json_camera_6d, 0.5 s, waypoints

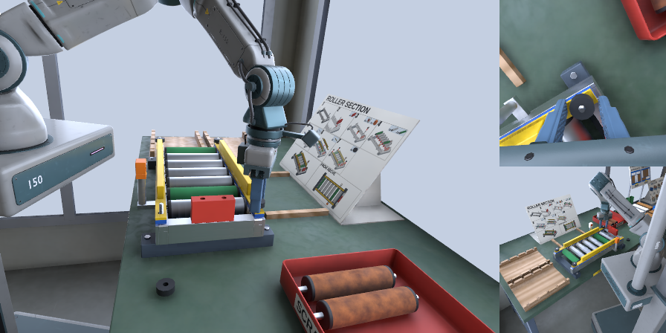R 15 69 615, -8 94 34, -19 32 -93, 39. Base. Camera 367, 9 -93 -34
{"arm": {"position": [0.015, 0.069, 0.615], "rotation": [0.978, 0.144, -0.151, -0.191, 0.322, -0.928], "gripper": 0.039}, "base": [0.000, 0.000, 0.000]}

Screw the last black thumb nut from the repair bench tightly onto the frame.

{"arm": {"position": [0.006, 0.021, 0.581], "rotation": [0.965, -0.010, 0.262, 0.249, 0.352, -0.902], "gripper": 0.046}, "base": [0.000, 0.000, 0.000]}
